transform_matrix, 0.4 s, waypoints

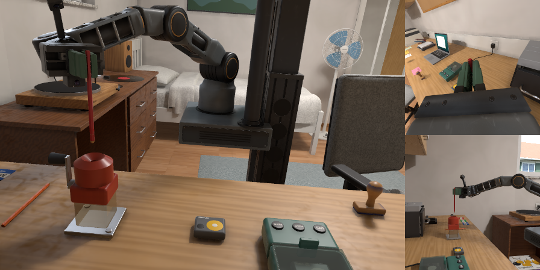R 286 644 300, -66 75 -1, 75 67 1, 6. Camera 72 1139 371, 3 -94 -34, -100 -5 6
matrix: -0.014 0.747 -0.665 0.286 0.007 0.665 0.747 0.644 1.000 0.006 -0.015 0.300; gripper: 0.006

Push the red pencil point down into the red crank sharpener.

matrix: 0.002 0.753 -0.658 0.287 -0.003 0.658 0.753 0.648 1.000 0.000 0.004 0.298; gripper: 0.000
